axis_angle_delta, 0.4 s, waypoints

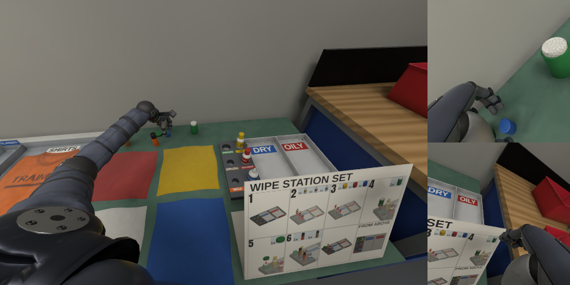R 390 -290 332, 0 0 -100, 100 0 0, 96, tips 15 -12 123, 21 106 124, 4 106 125, -13 107 122, -28 104 102. L 609 524 35, 0 0 -100, -94 -34 0, 44, tips 15 -17 125, 23 -76 126, 6 -76 126, -10 -40 66, -21 -39 59. Base. Head 24 44. Camera 125 34 566, 66 29 -69, 41 -91 0

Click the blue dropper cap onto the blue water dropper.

right position: 0.1 0.0 0.0
left position: 0.0 0.0 -1.5; rotation: 0.43 -0.79 0.44 0.1; gripper: 4.4; thumb: 0.0 0.0 0.0; index: 0.1 0.0 0.0; ring: 0.0 0.0 -0.1; little: -0.1 0.0 -0.1
base: 0.0 0.0 0.0
head: -0.1 0.0
